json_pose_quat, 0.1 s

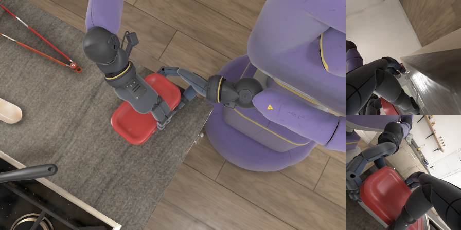R 424 -329 974, 22 8 -97, 15 98 11, 83, tips 16 -18 100, 26 91 107, 7 91 107. L 366 -319 937, 79 -52 -32, 55 84 0, 72, tips 17 8 105, 26 -79 106, 7 -79 106. Camera 563 -186 1799, -19 -10 -98, -51 86 1
{"right": {"position": [0.424, -0.329, 0.974], "rotation": [0.106, 0.078, 0.990, 0.048], "gripper": 0.083, "thumb": [0.016, -0.018, 0.100], "index": [0.026, 0.091, 0.107], "middle": [0.007, 0.091, 0.107]}, "left": {"position": [0.366, -0.319, 0.937], "rotation": [0.560, 0.230, 0.778, -0.167], "gripper": 0.072, "thumb": [0.017, 0.008, 0.105], "index": [0.026, -0.079, 0.106], "middle": [0.007, -0.079, 0.106]}}

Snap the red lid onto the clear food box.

{"right": {"position": [0.423, -0.329, 0.969], "rotation": [0.105, 0.078, 0.990, 0.050], "gripper": 0.079, "thumb": [0.016, -0.013, 0.102], "index": [0.026, 0.081, 0.109], "middle": [0.007, 0.086, 0.108]}, "left": {"position": [0.366, -0.320, 0.937], "gripper": 0.069, "thumb": [0.017, 0.006, 0.105], "index": [0.026, -0.078, 0.106], "middle": [0.007, -0.078, 0.106]}}
